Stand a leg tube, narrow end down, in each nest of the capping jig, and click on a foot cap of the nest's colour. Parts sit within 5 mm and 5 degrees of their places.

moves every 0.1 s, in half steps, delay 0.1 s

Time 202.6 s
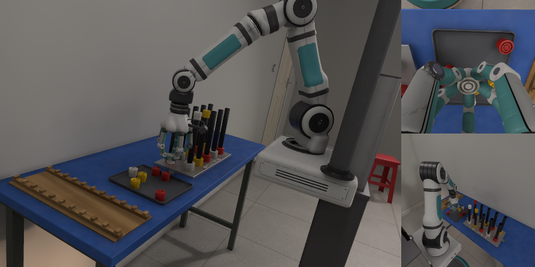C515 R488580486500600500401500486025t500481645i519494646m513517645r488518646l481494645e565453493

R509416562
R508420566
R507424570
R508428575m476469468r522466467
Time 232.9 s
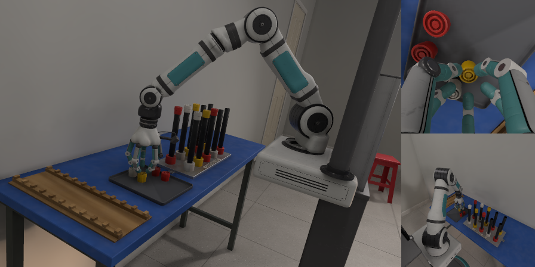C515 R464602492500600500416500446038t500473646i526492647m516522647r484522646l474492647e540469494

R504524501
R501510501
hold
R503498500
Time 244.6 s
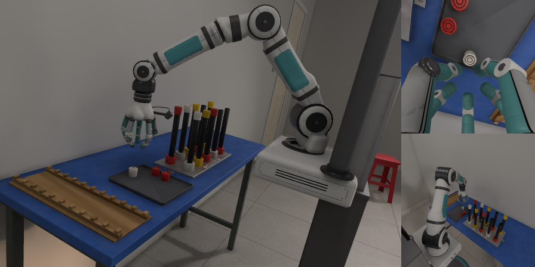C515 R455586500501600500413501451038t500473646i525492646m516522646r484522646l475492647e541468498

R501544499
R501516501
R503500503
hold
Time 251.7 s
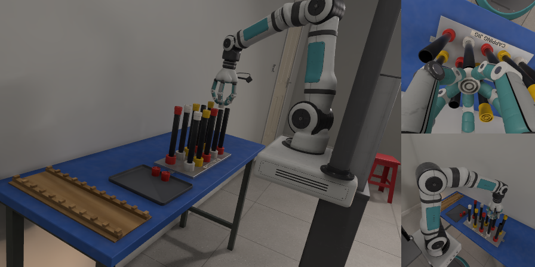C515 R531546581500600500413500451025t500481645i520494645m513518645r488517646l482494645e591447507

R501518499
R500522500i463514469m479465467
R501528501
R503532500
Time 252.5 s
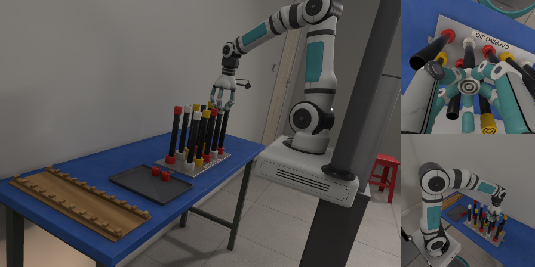C515 R531552581499600501413500451024t500481645i520493645m512518645r488516645l482494645e589447509

R503502500
R501500499
hold
hold
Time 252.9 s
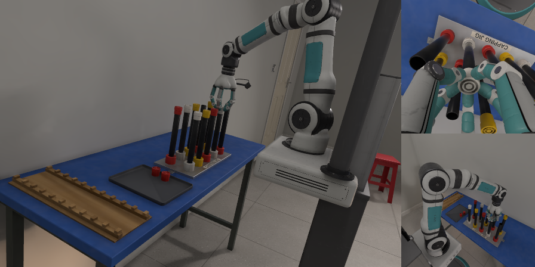C515 R531552581500600500413500451025t500481645i520493645m512518645r488516645l482494645e590447509

hold
Rt500515491i478507487m487482487r514481486l522507486
Rt500500499i499500500m500499500r500499500l501500500
Rt500499500i501500500m500501500r500501500l499500500
hold
Rt500500499m500500499r500500499l500500499
Ri500500499r500500499
Rt500497500i502499500m502502500r499502500l498499500
Rt500497500r499502500l498499500
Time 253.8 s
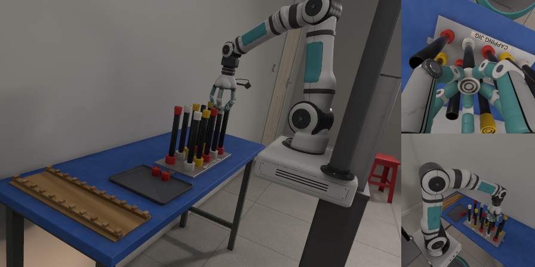C515 R531552580500600500413500451031t500478645i523492645m514520645r486519646l479493646e590447509

R501500501i502499500r499502500l498499500
Rt500499500l497499500
R503486500t500498501i501500501r499502501
R501464499i501500501m501500501l497499501
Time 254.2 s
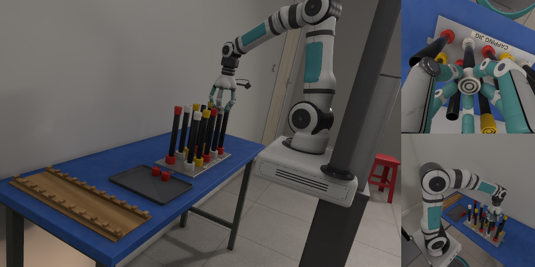C515 R531552581500600500413500451035t500475645i524492645m515522646r485520646l477492646e589447509

R492454485t500498501i501500501
R478462459500498500500
R464472435i501500500r499501500
R456474423500498500500
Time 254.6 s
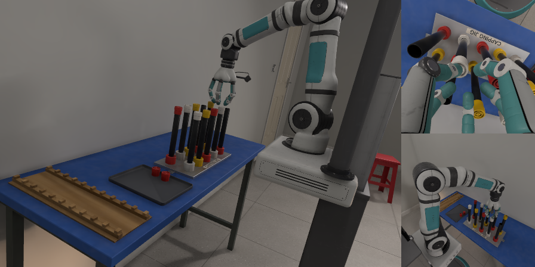C515 R526543572500600500413500450038t500473646i525492646m516522646r484522647l475491647e593446503

R453478417500498500500
R452482416500496500500
R452486416
R452492416497498500500
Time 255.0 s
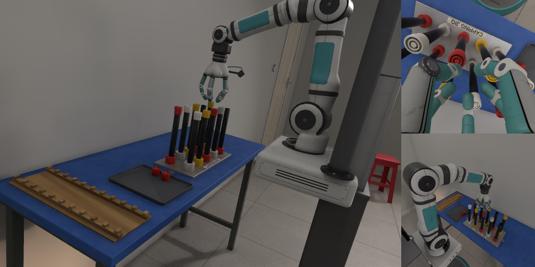C515 R515539554501600501414501449038t500473646i526492646m516522647r484522647l475491647e595446499

R452498416
R452504416499498501500
R453512417499496501500
R455522419
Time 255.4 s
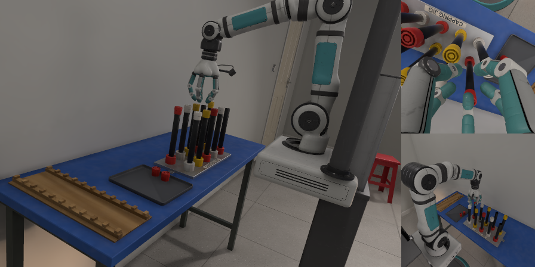C515 R505539537501600501415501447038t500473646i526492646m516522647r484522647l475491647e595446498

R455530422499498501500
R455538424499498501500
R459548428499496501500
R463560434
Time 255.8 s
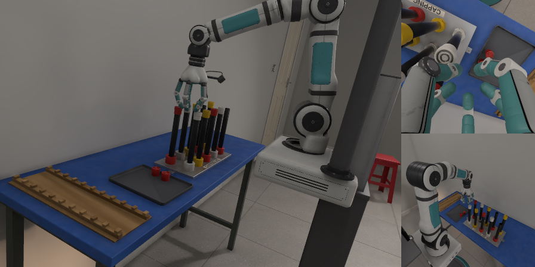C515 R494549517501600501416501445038t500473646i526492646m516522647r484523647l475491647e586447499

R467568444499498501500
R473576452499498501500
R479584460499498501500
R483588468499498501500
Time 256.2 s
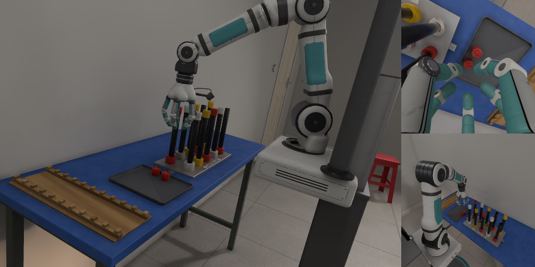C515 R487566506501600501417501444038t500473646i526492646m516522647r484523647l475491647e573450498

R488592478499496501500
R492594485
R498584490499498501500
R501566496
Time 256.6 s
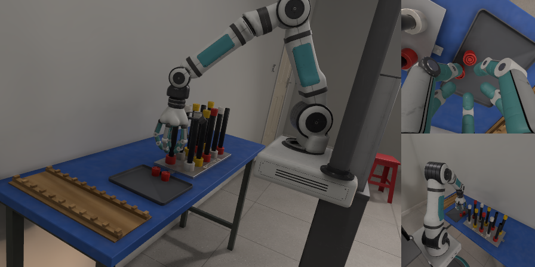C515 R484586502501600500418501442038t500473646i526492646m516522647r484523647l475491647e560455498

R503542500
R503516500
hold
hold
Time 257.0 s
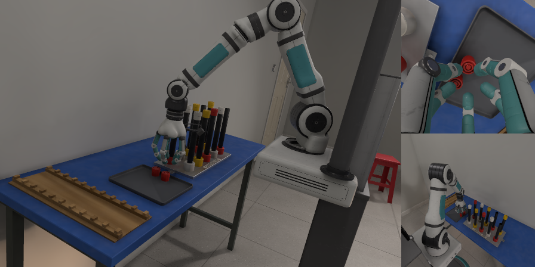C515 R484592502500600500418500442038t500473646i526492646m516522647r484523647l475491647e556457498

hold
R501522501
R500546503
R500554503
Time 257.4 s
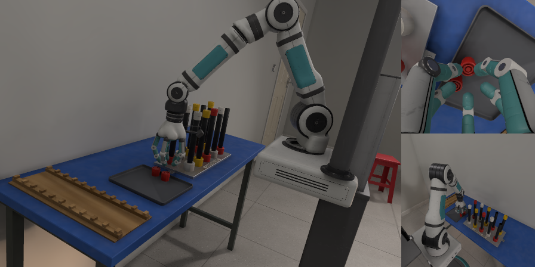C515 R484597502500600500418500442038t500473646i526492646m516522647r484523647l475491647e553459498

R501548501
R504536501
R504524501
R503510500
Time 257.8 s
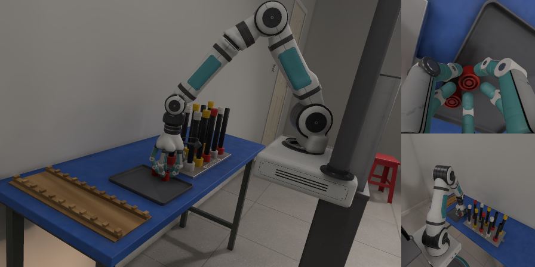C515 R484606502500600500418500442038t500473646i526492646m516522647r484523647l475491647e547463499

R503502500
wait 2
Rt500501500i499500500m499499500r501499500l502501500
Rt500504500i496501500m497496500r503496500l505502500
hold
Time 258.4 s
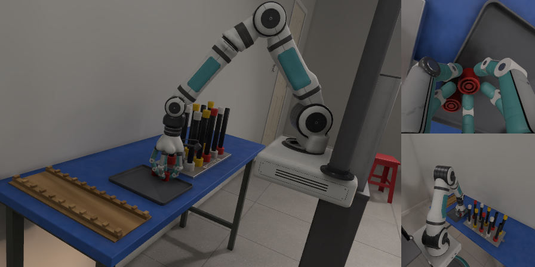C515 R484607502500600500418500442036t500474646i525492646m515521647r484522647l476492647e547463499

Rt500504500i496502500m497496500r503496500l505502500
Rt500504500i496502500m497496500r503496500l505502500
Rt500504500i496502500m499500500r503496500l501500500
Rt500501500i499500500m498498499r501498499l503501499
Rt500512493i483505490m488484489r511485489l519506489
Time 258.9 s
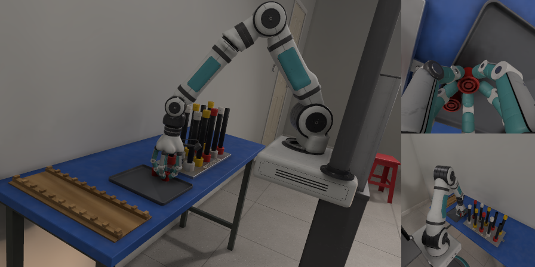C515 R484607502500600500418500442029t500478647i521493647m514519648r487518648l479493648e547463499

Rt500523485i469510477m479472476r520472476l533511475
Rt500530478i461513466m475466465r524466465l541514464
R501494501t500528480i462512468m475467467r523467467l539514466
R501470501i463512469
